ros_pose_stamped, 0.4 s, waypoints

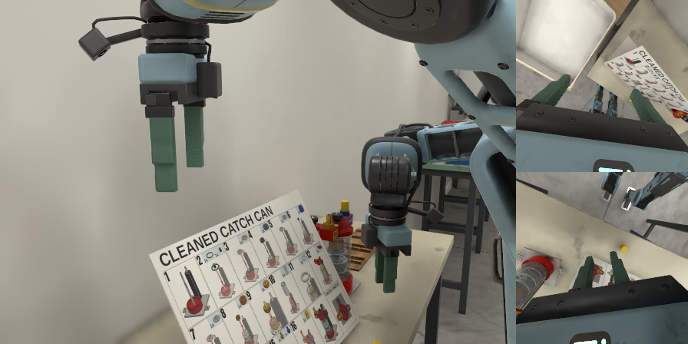R 273 -73 119, 0 -1 -100, -58 81 0, 30. L 402 356 411, 0 0 -100, 40 -92 0, 110. Base. Camera 82 754 515, 48 -85 -21, -87 -49 -2
right_pose: {position: {x: 0.2725, y: -0.0727, z: 0.1185}, orientation: {x: 0.304, y: -0.953, z: 0.002, w: 0.003}}
right_gripper: {position: 0.0299}
left_pose: {position: {x: 0.4018, y: 0.3565, z: 0.4110}, orientation: {x: -0.979, y: -0.202, z: -0.001, w: 0.001}}
left_gripper: {position: 0.1100}
base: {forward: 0.0000, left: 0.0000, turn_left: 0.000}

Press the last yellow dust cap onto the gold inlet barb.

right_pose: {position: {x: 0.2668, y: -0.0126, z: 0.0694}, orientation: {x: 0.441, y: -0.897, z: 0.000, w: 0.001}}
left_pose: {position: {x: 0.4018, y: 0.3558, z: 0.4104}, orientation: {x: -0.979, y: -0.202, z: -0.001, w: 0.000}}
base: {forward: 0.0007, left: 0.0000, turn_left: 0.000}
